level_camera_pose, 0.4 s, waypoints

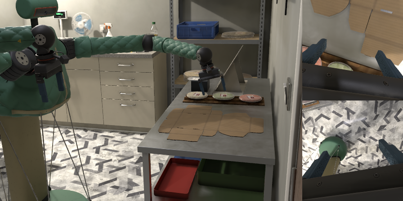R -375 352 1292, 6 100 6, -26 8 -96, 110. L 332 551 1957, 25 96 -7, -92 26 28, 110. Base. Camera 666, -1 29 96, 100 4 0
R406588573506600506474508404110 L583638739525596493408526528110 B500500500

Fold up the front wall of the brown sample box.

R428613563518596522495523403110
